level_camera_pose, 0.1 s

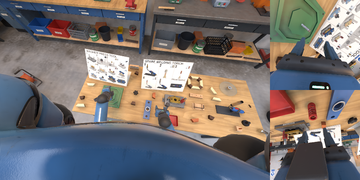R 209 813 227, 11 77 63, -99 0 17, 54. L -213 786 371, -2 77 64, -19 -63 75, 65. Base. Camera 923, 0 90 44, 100 0 0
R552703307511577563401500517054 L447697343498577564481437575065 B500500500

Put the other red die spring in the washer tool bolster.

R552705307511577563401500517046
